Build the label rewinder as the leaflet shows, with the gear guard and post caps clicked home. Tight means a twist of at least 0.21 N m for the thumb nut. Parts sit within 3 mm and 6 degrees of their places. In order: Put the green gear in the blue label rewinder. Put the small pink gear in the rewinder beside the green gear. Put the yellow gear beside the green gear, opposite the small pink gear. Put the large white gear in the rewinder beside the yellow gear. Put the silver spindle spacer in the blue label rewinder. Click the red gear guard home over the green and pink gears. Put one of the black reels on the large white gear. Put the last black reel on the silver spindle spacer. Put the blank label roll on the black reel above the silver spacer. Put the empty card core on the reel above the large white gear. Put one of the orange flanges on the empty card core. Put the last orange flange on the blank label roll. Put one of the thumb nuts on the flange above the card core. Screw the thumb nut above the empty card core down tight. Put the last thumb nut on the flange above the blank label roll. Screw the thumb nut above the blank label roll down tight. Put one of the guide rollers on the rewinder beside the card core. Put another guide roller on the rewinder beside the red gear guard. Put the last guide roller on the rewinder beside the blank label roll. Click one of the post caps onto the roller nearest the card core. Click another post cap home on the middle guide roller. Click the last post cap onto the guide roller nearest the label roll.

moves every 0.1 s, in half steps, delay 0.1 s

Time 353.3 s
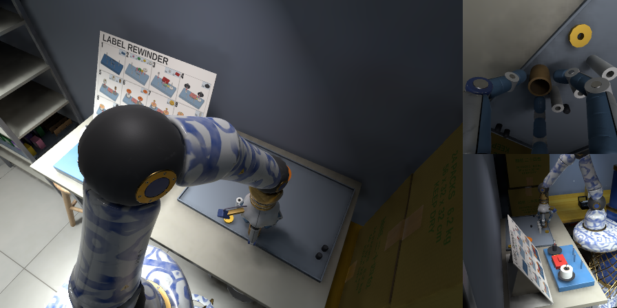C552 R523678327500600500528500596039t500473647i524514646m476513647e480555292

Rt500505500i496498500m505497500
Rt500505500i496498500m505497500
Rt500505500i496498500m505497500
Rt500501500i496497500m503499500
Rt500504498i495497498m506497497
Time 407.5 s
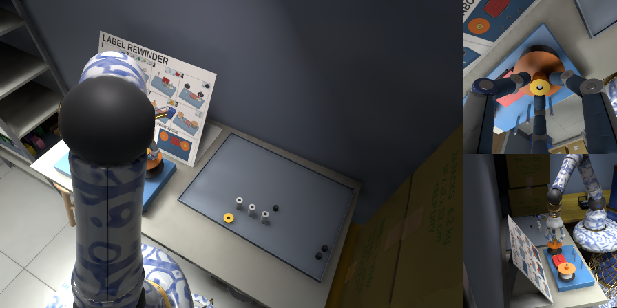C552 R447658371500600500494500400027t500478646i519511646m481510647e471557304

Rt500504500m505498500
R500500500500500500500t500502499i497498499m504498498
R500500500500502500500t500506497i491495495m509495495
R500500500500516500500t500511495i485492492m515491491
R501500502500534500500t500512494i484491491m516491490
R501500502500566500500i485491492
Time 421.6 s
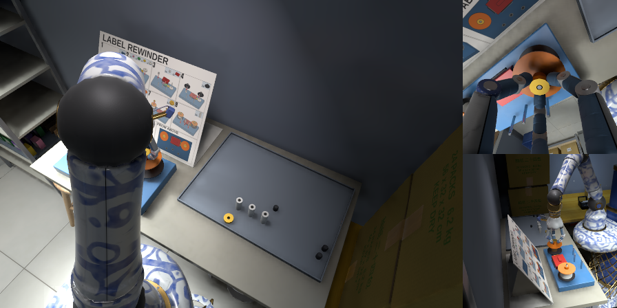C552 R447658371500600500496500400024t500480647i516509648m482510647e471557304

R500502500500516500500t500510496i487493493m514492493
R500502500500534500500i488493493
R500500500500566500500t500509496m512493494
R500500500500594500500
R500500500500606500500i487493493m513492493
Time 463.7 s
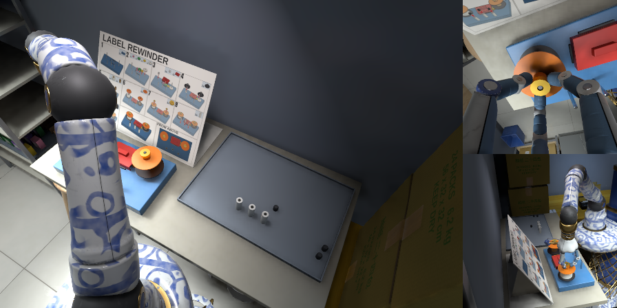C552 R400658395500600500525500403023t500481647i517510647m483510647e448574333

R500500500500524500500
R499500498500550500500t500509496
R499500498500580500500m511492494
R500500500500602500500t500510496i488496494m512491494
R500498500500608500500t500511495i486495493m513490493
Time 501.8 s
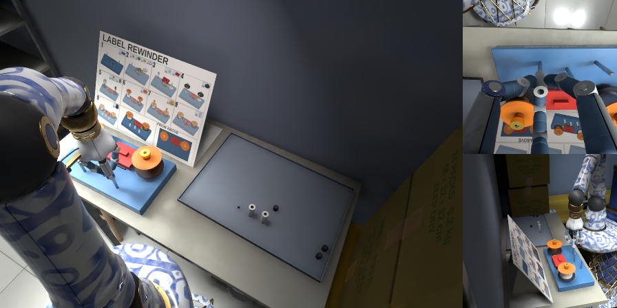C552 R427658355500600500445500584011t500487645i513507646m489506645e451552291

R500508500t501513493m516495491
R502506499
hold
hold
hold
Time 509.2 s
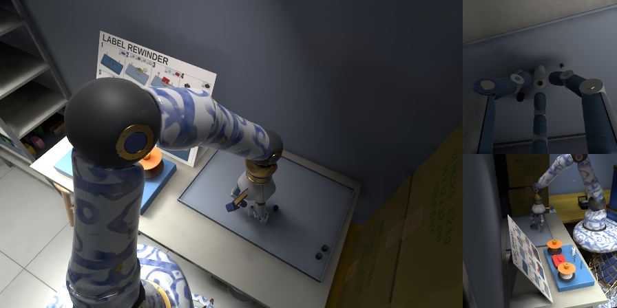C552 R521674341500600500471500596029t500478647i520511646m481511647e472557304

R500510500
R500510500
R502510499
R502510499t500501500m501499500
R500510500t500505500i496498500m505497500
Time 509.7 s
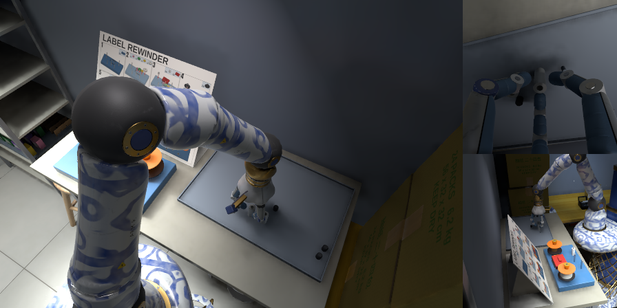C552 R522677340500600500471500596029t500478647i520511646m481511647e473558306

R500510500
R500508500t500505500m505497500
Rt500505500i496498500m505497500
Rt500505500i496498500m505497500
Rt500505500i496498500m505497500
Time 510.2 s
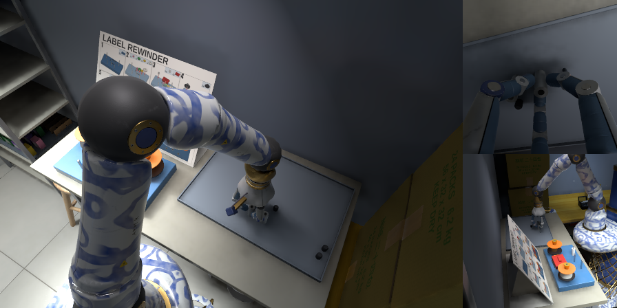C552 R521678340500600500471500596015t500485647i515509647m487507647e474559307

Rt500501499i499499499m502499498
Rt500507496i492495495m509495494
Rt500512493i485491490m516491489
Rt500515492i481489488m519489488
hold
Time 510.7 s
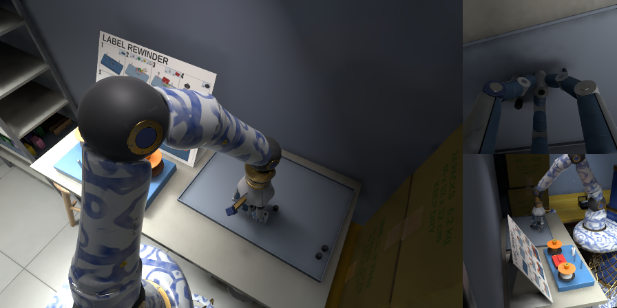C552 R521678340500600500471500596011t500487646i514508646m489506646e474559307

Rm518491489
hold
R500490500
R498478501
R488454503
R474430505500498500500
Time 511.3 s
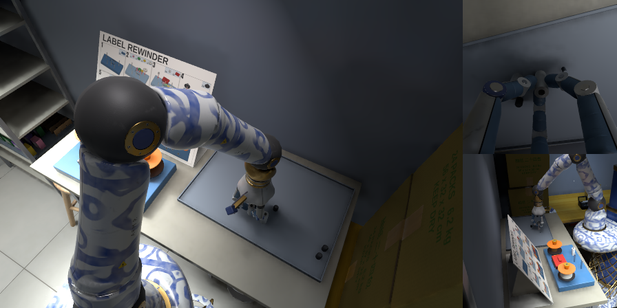C552 R521675341500600500471500596011t500487646i514508646m489505646e472557304

R450422511498496501500
R427428517498496501500
R408442523498494501500
R397456524501492502500
R391470526499492503500m518492490
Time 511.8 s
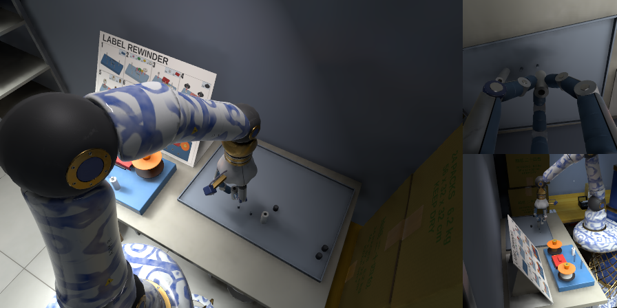C552 R504658345501600500467500594011t500487646i514508646m489505646e462551287

R389478527499492503500
R388486528499490503500
R385492527501490502500
R385496527501490502500
R385498527499490503500
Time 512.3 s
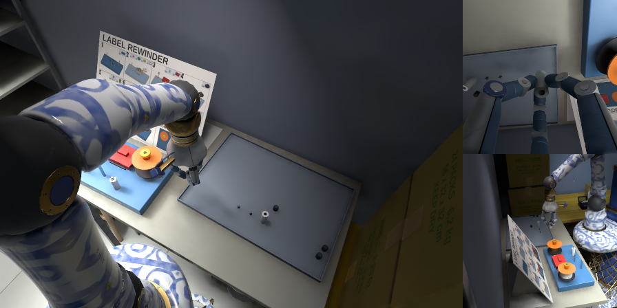C552 R475653351501600500459500591011t500487646i514508646m490506646e458550282

R385500527499490503500
R386500528501490502500
R385500527501490502500
R385500527501490502500
R385502527499492503500i482489489m518493489
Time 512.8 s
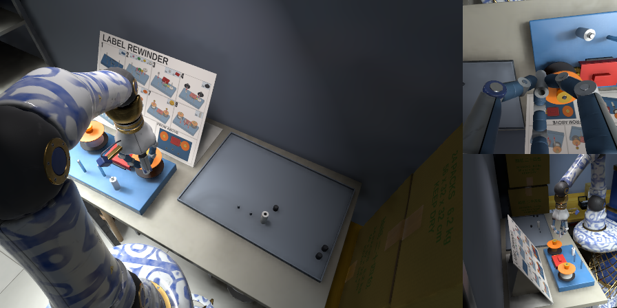C552 R445653358501600500451501587011t500487646i514508646m489506646e453551288

R385502527499492503500
R395506524501492502500
R409508521501494502500
R432512515501496502500e470512526
R458516510
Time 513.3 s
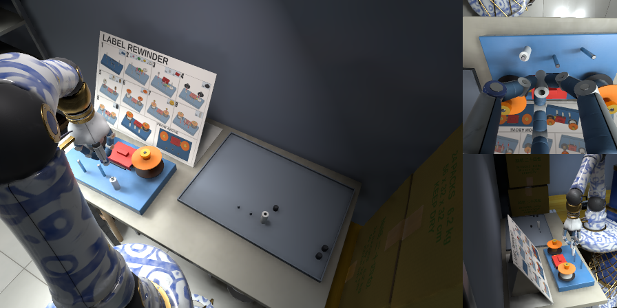C552 R418654364501600499446501584011t500488646i514508646m490506646e446554298

R480512504501498502500
hold
hold
R500500500501500502500
R502502499
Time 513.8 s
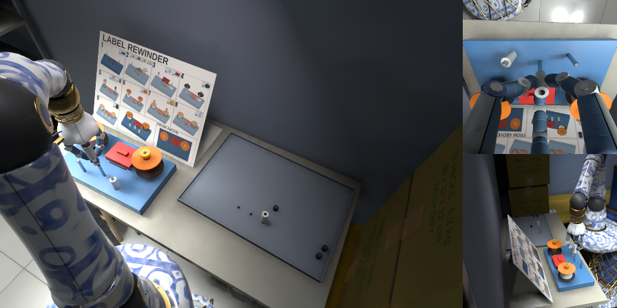C552 R415656365500600500445500584011t500488646i514508646m490506646e444555299

R503504501
R503506501
R503508501
R502508499
R500508500
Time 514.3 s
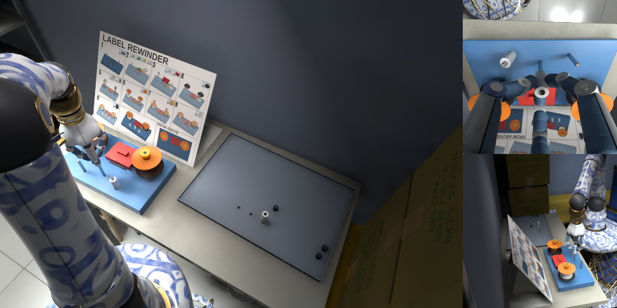C552 R415657365500600500445500584011t500488646i514508646m490506646e444555300

R500508500
R500508500
R500508500
R500508500
R500506500
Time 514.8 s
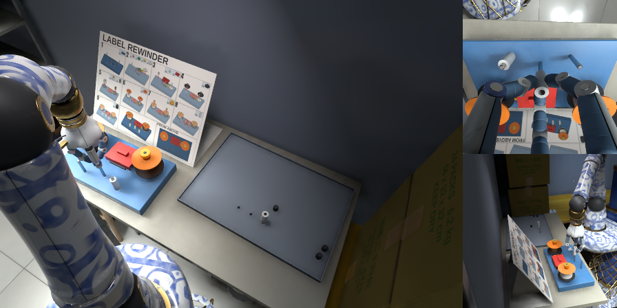C552 R415660365500600500445500584011t500488646i514508646m490506646e444556301

hold
hold
R500500500
R500504500
R500510500
R500518500
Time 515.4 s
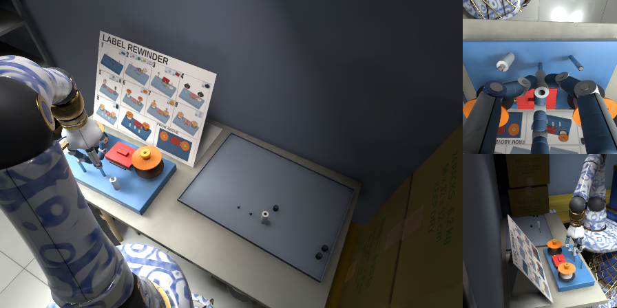C552 R415661365500600500445500584011t500488646i514508646m490506646e443556302

R500526500
R500530500
R500532500
R500530500
R500528500
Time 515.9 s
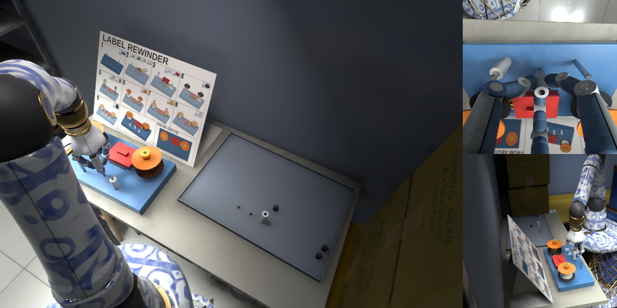C552 R415668365500600500445500584011t500487646i514508646m490506646e442558306

R500522500
R500514500
R500506500
Rt501514493i481490489m518494490
hold
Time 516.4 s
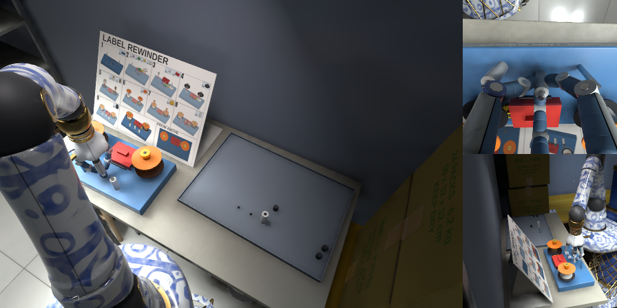C552 R415672365500600500445500584011t500488646i514508646m490506646e441558307

hold
R500500500
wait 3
R500500500
hold
Rt501513493
hold
Rt501509495i486493492m513495493
Rt500503498i496498498m504498498
Rt500499500i501500500m499500500
Rt500499500i501500500m499501500
Rt500498500i501501500m499501500
Rt500498500i502501500m498501500
Rt500496500i503502500m497502500
hold
Rt500497500m496502500
Rt500498500i499500500
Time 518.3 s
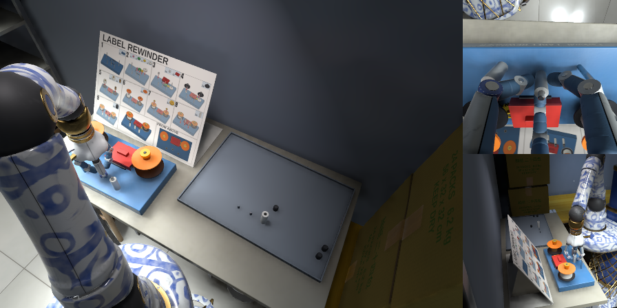C552 R415672365500600500445500584021t500482646i518510646m485509646e441558307

R500496500
R500488500t500499500i499500500
R500476500
R504456498
R514440496t500497500i502501500m498501500
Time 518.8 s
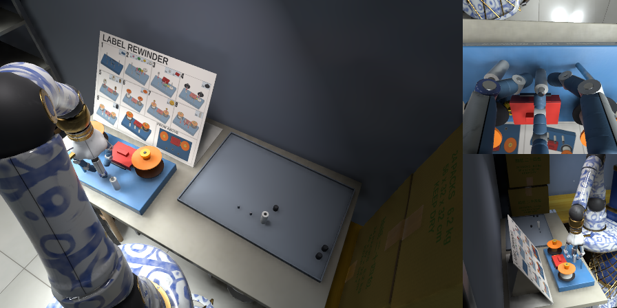C552 R415668365500600500445500584024t500480646i517510646m483510646e442557304

R541440489
R571452482m498501500
R592468475
R602480473
R606488473499502498500
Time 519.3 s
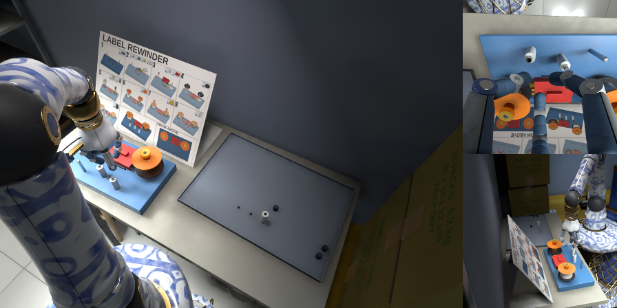C552 R431656361499600500445499584029t500477646i519511646m481511646e451552292

R608494472
R610498471
R610500471
R608502472
R608502472
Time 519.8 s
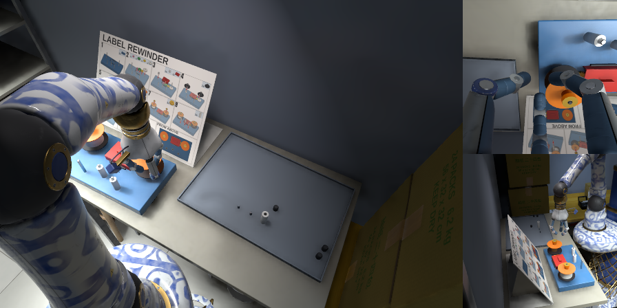C552 R459655354499600501446499584029t500477646i519511646m481511646e457550283

R608500472499502498500
R610500471
R610500471
R610502471
R608504472
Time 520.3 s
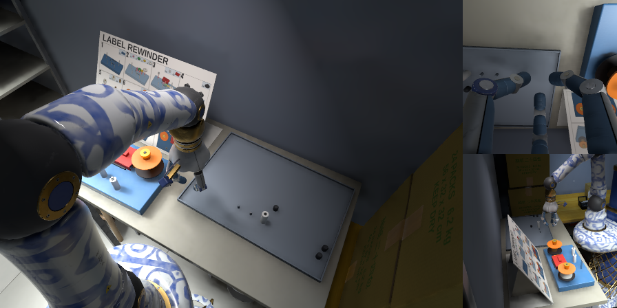C552 R487655346499600501446499584029t500477646i519511646m481511646e460551283

R608506472498502496500
R610510471
R608518472
R604528474
R596536475
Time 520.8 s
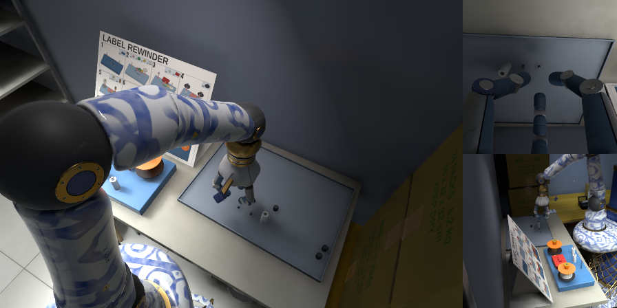C552 R515658339499600500447499585029t500477646i519511646m481511646e467553293

R576546480
R553552486
R528544494
R513530499
hold
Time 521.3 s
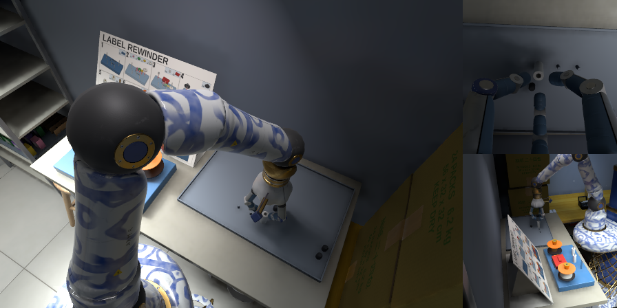C552 R530669335499600500447500585029t500477646i519511646m481511646e475557303

R500504500
hold
hold
hold
R500502500
R500506500
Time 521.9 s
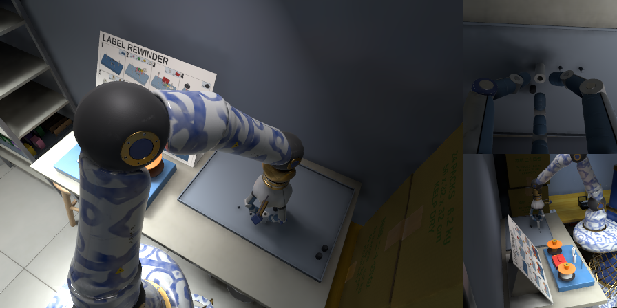C552 R530670335500600500447500585029t500477646i519511646m481511646e475557303

R500508500
R500508500e498504510
R500510500
R500510500
R500510500
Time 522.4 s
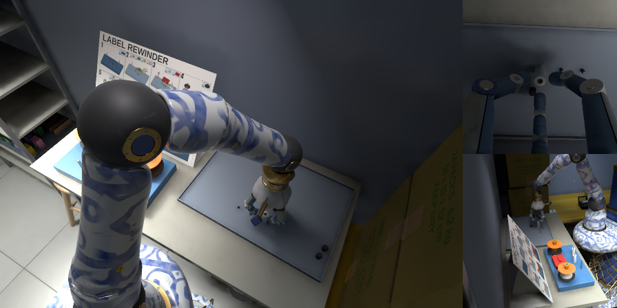C552 R530673335500600500447500585029t500477646i519511646m481511646e475558305

R500510500
R500510500
R500510500
R500510500
R500510500
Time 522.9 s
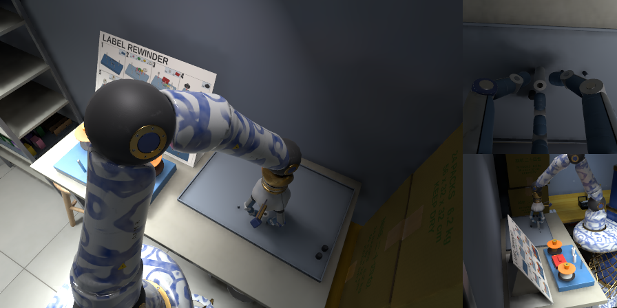C552 R530675335500600500447500585029t500477646i519511646m481511646e476559307

R500510500
R500510500t500502500i498499500m503499500
R500510500t500504500i497498500m504498500
R500508500
Rt500504500i497498500m504497500
